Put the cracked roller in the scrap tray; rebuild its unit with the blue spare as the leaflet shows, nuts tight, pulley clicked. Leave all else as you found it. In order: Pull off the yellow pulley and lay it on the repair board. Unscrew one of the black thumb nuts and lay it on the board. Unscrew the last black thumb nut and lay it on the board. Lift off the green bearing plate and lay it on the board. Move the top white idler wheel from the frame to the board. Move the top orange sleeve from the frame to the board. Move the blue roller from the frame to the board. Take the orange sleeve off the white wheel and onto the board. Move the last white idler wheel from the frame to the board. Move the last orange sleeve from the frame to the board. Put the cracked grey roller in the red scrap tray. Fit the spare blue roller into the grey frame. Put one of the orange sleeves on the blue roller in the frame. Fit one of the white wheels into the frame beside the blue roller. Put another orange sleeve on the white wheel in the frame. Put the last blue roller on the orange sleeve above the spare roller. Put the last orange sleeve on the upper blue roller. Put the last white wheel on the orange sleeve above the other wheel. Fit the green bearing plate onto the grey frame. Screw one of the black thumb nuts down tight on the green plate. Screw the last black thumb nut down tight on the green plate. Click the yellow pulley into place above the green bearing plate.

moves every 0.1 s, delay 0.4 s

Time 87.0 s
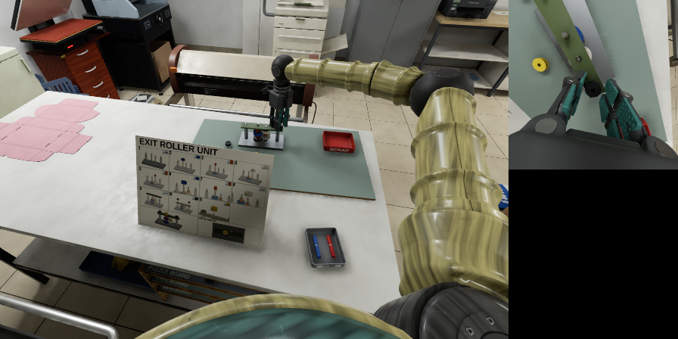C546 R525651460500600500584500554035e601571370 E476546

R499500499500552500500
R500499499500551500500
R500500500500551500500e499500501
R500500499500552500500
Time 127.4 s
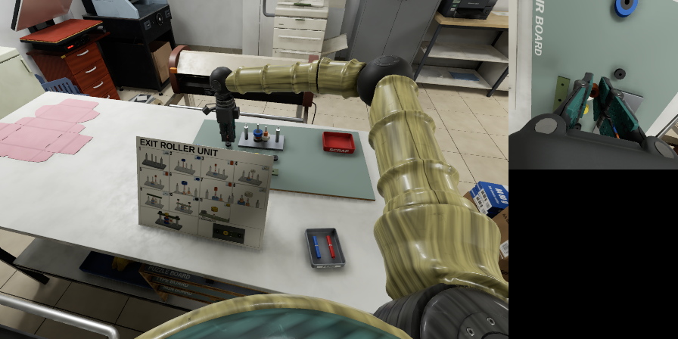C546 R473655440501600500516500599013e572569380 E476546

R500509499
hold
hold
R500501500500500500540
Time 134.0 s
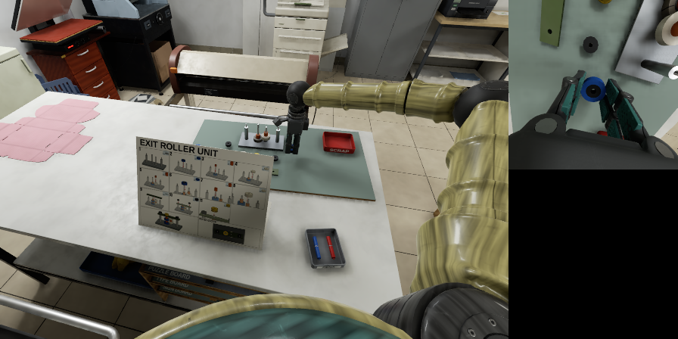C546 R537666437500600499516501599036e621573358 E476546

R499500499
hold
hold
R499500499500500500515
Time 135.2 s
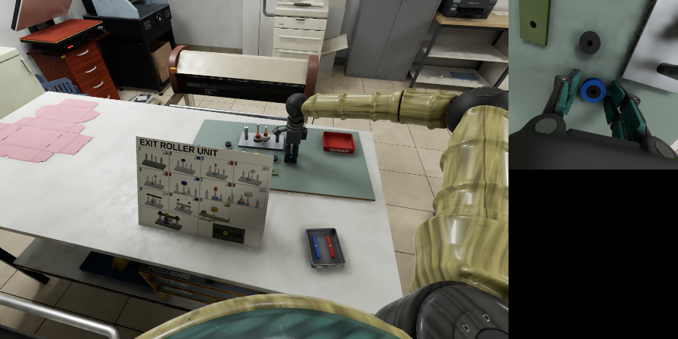C546 R537674437500600500516500599051e620576359 E476546

R489455509
R482461516
R474470523
R469481529e464495522
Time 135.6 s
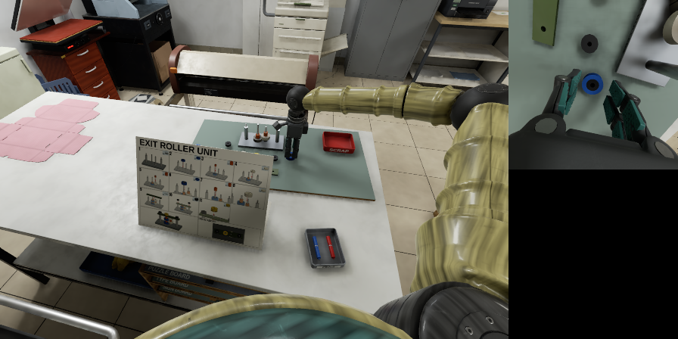C546 R537665437500600500516500599051e621573358 E476546

R465492532e459499523
R466498531e458501522
R469499528e461503519
R476501522e468502514
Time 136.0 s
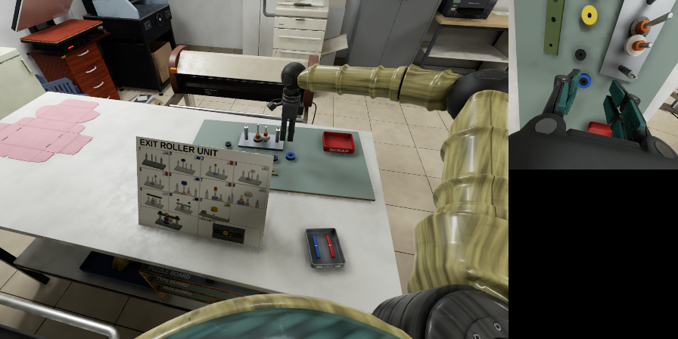C546 R530649444499600500516500599051e615567362 E476546

R485503513e481503508
R493504506e491503504
R498503502
R500503499
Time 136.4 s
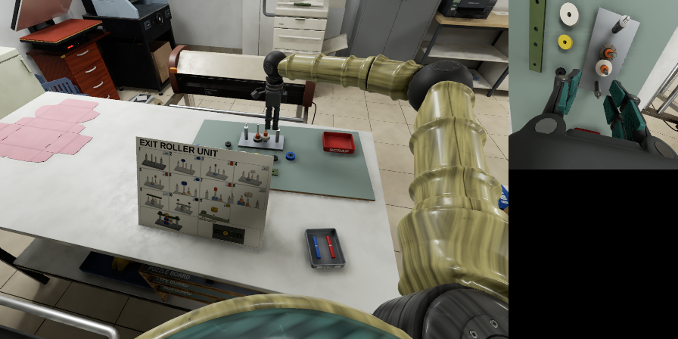C546 R516647457500600499516501599051e597568371 E476546

hold
R499500499
hold
hold
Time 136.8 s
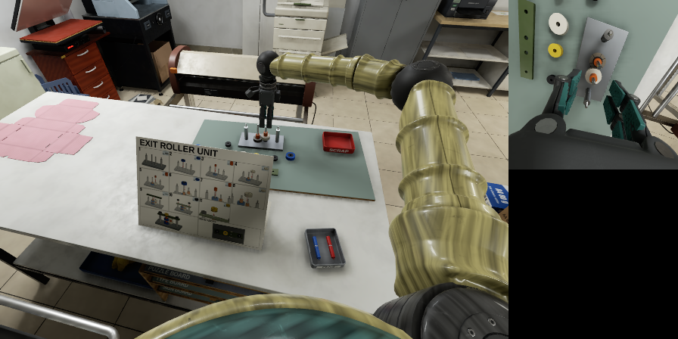C546 R512648462500600500516500599051e591568374 E476546

R499510500
R499522500
R499529499
R500528500
R501522499
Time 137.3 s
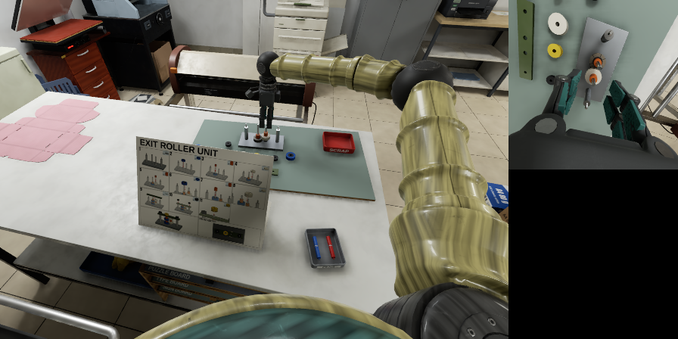C546 R512648462500600500516500599051e591568374 E476546

R500513499
R499505499
hold
hold
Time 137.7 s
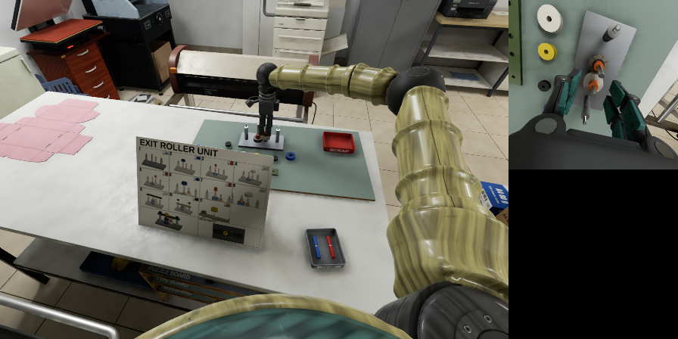C546 R512660462500600500516500599051e590573375 E476546

hold
R500500499500500500460
R500500499500500500460
R499499500500500499460
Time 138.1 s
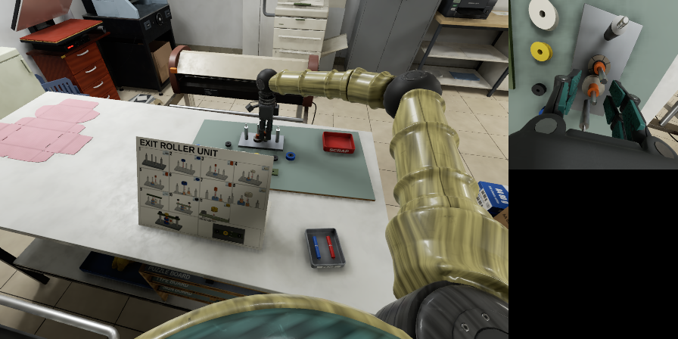C546 R512663462500600500516500599051e589574375 E476546

R499499500500500499465
R499499499500500500500
hold
R500493499
R499482499
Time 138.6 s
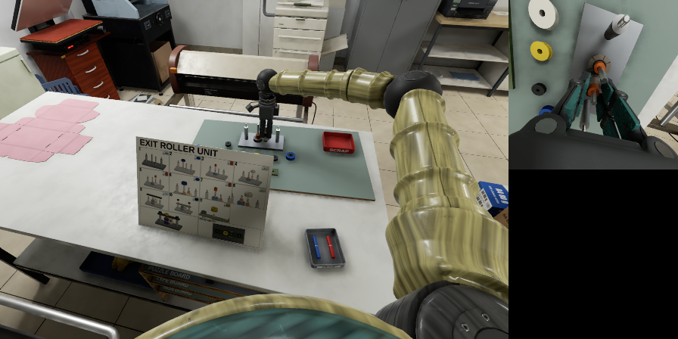C546 R512663462500600500516500599013e589574375 E476546

R499470499
R499460499
R508462503
R523474509
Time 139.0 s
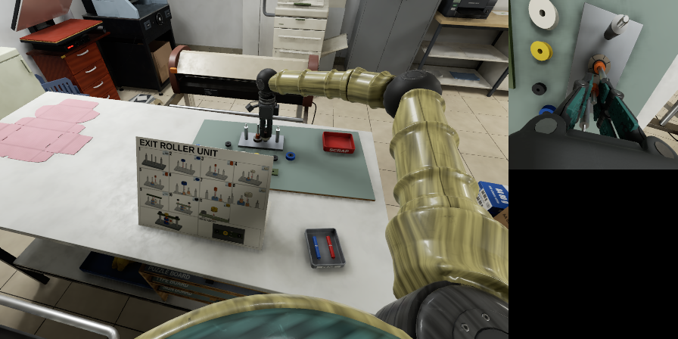C546 R512663461500600500516500599013e589574375 E476546

R537488514
R545496517
R547501518
R546503518
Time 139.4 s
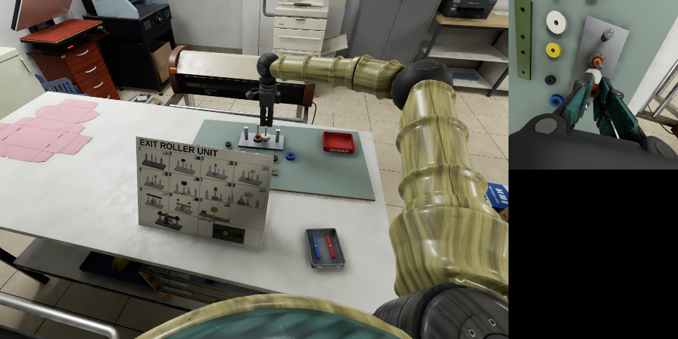C546 R513648462500600500516500599013e592568374 E476546

R539514514
R526531509
R514543505e501522500
R505548502
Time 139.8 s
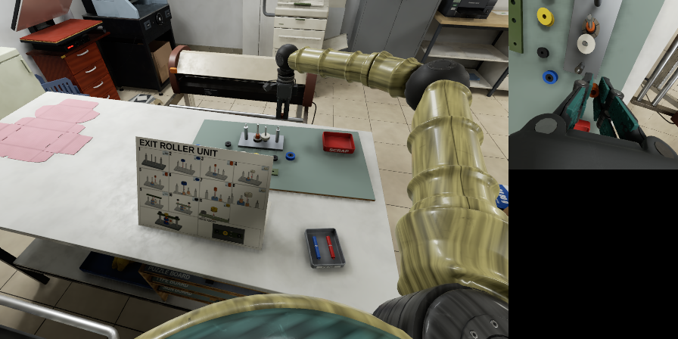C546 R531645469500600500516500599013e598567371 E476546

R501542500
R498531499
R498521498
R499514499
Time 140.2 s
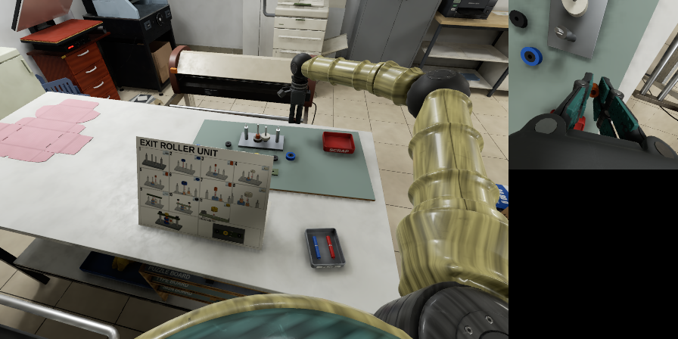C546 R544657474500600500516500599013e600573370 E476546

R500508500
R500503499
hold
hold
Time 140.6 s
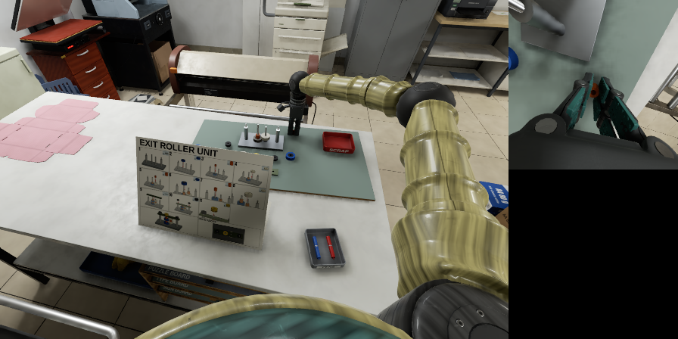C546 R545672474500600500516500599013e598580371 E476546

R499501499500500500540
R499501499500500500540
R500501499500500500540
hold
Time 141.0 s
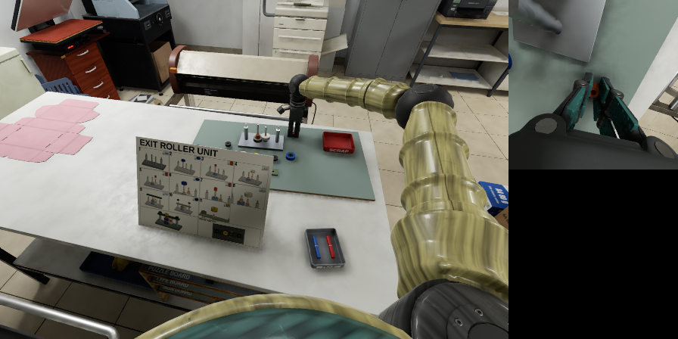C546 R545674474500600500516500599013e598581372 E476546

hold
R499498499
R499494500
R499486500
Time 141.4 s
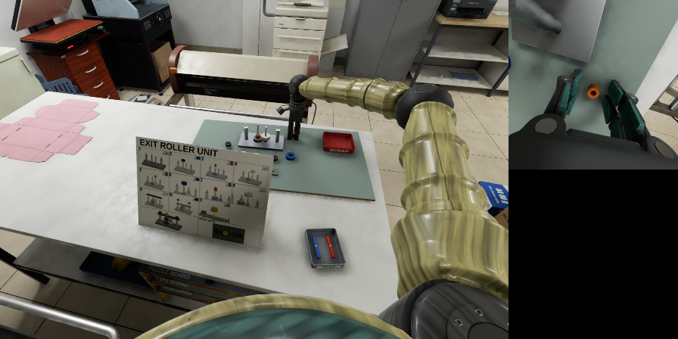C546 R545675474500600500516500599055e598581371 E476546

R498475499
R497464498
R492457497
R485457494
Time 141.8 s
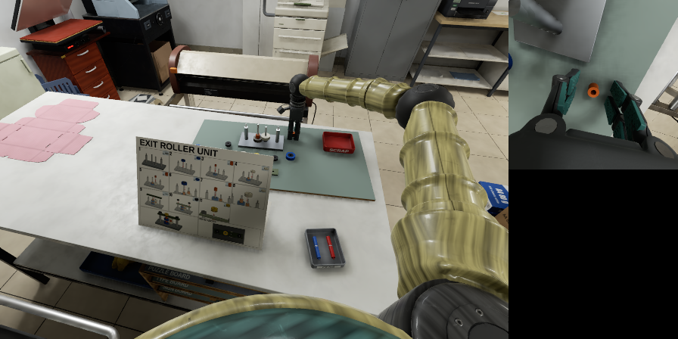C546 R545673474500600500516500599055e598581371 E476546

R477462491
R467471487
R460482484
R456493483
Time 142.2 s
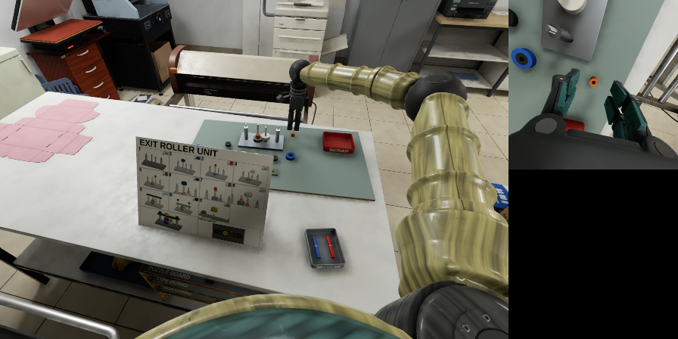C546 R542657473500600501516499599055e600574370 E476546

R458498484e485501507
R462499485
R471501488
R482503493
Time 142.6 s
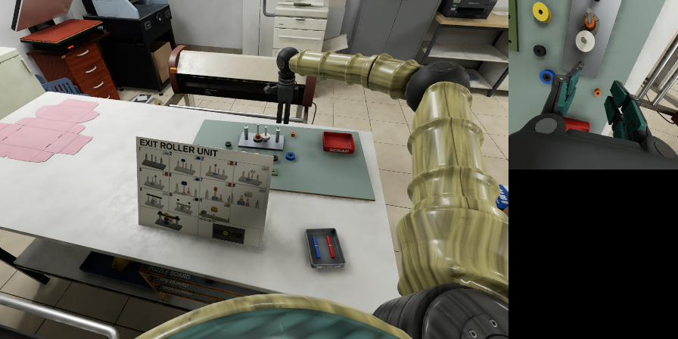C546 R528647467500600501516499599055e598568371 E476546

R491504497
R496503499
R499502499
hold
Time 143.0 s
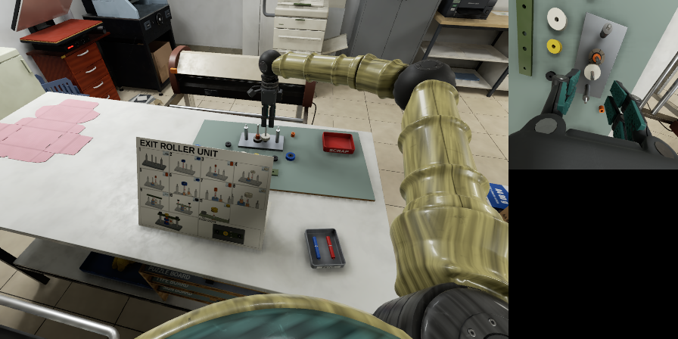C546 R513648462500600500516499599055e592568373 E476546

hold
hold
R500508500
R500518500
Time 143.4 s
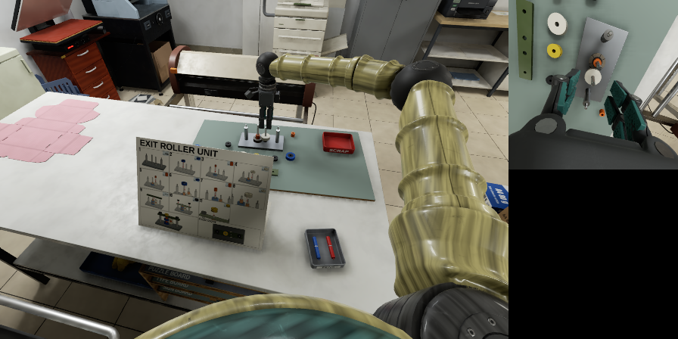C546 R512649462500600500516500599055e591568374 E476546

R500527499
R500530499
R500527499
R500522499500500500500
R499515499
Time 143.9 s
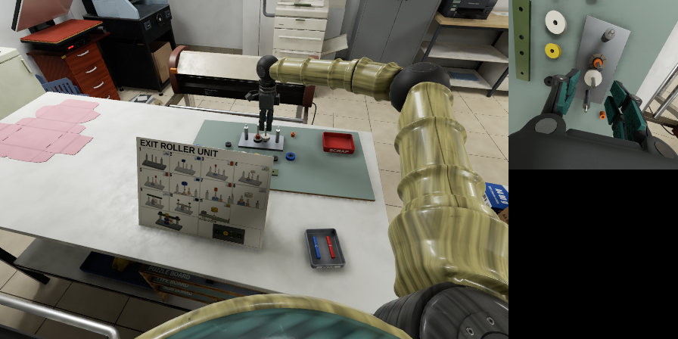C546 R512653462500600500516500599055e590570374 E476546

R499510499
R499504500
hold
hold
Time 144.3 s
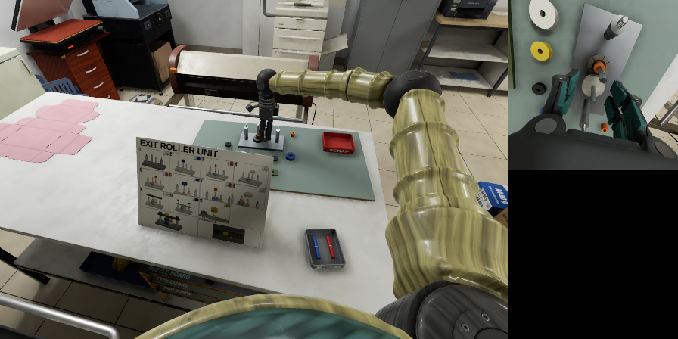C546 R512665462500600500516500599055e589575375 E476546

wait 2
R500499499500500500460
R500499499500500500460
R500499499500500500460
R499500500500500500461
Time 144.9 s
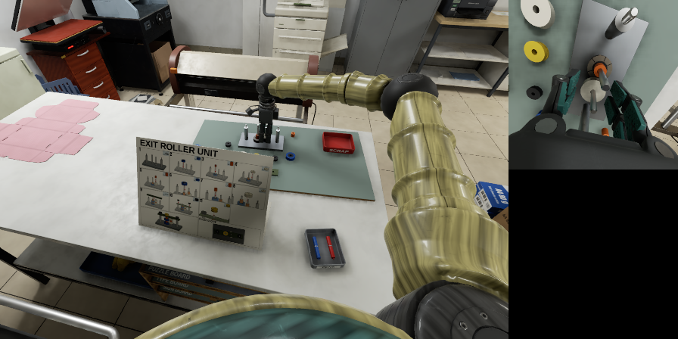C546 R512668462500600500516500599055e588576375 E476546

hold
hold
R500495499
R500488499
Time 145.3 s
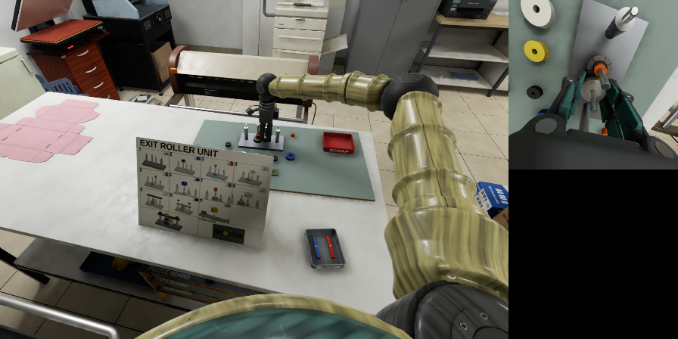C546 R512668462500600500516500599036e589576375 E476546

R499478499
R499470499
R499466499
R500465500
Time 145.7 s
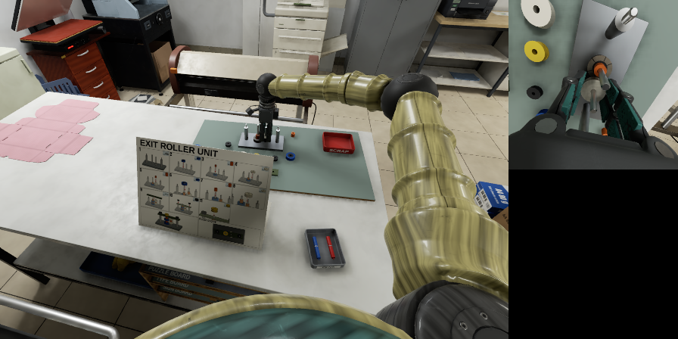C546 R512667462500600500516500599036e589576375 E476546

R509470498
R526478495
R541487493e534498485
R551494492e539502482
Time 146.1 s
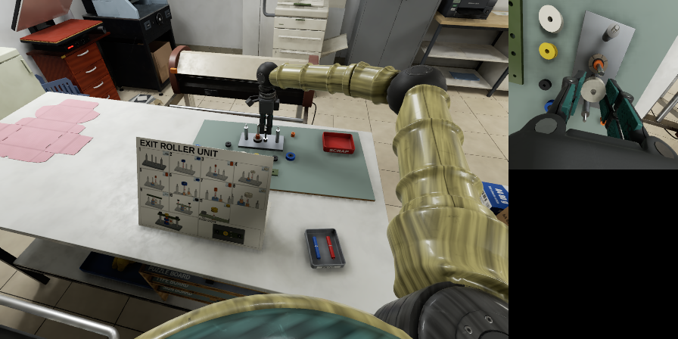C546 R512655462500600500516500599036e590571374 E476546

R553500491e539502480
R552501491e538503479
R546510491
R536526493
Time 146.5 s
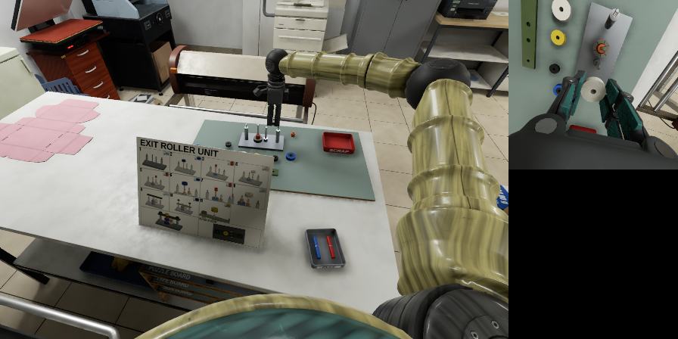C546 R522645460500600500516500599036e600566370 E476546

R522541496
R508549499
R501546500
R499535499
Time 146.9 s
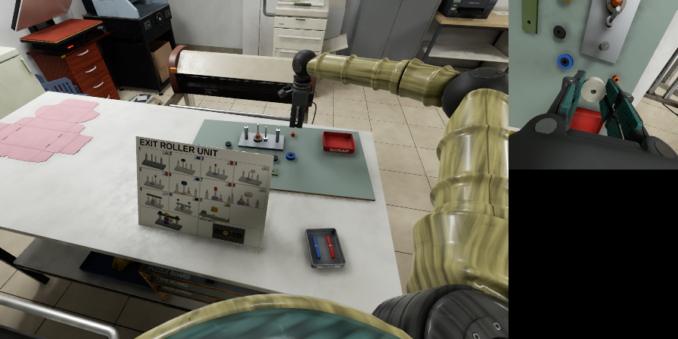C546 R544647456499600500516500599036e616568361 E476546

R499523498
R500515499
R500509500
hold
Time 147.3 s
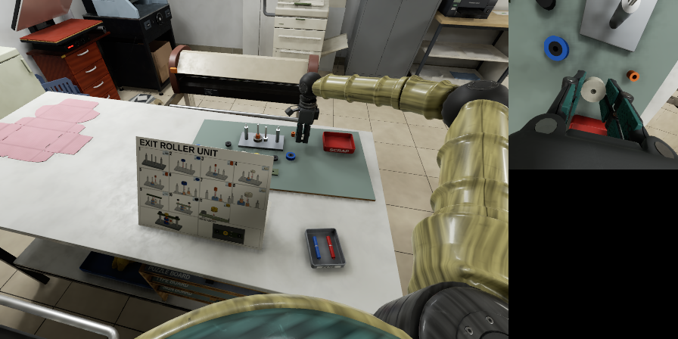C546 R551666455500600499516501599036e617574360 E476546

R499501499
hold
hold
R499501499500500500515
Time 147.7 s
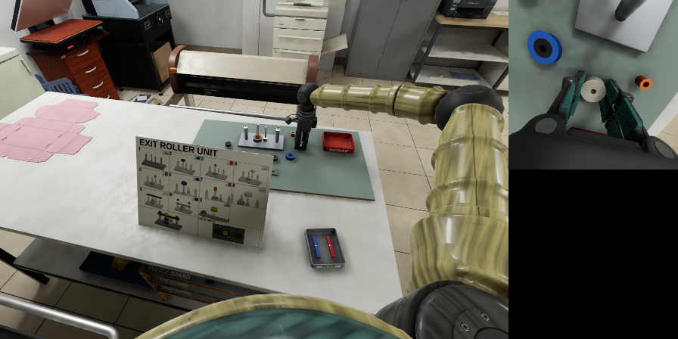C546 R551674455500600500516500599036e615577362 E476546

hold
hold
hold
R500495499
R500489499
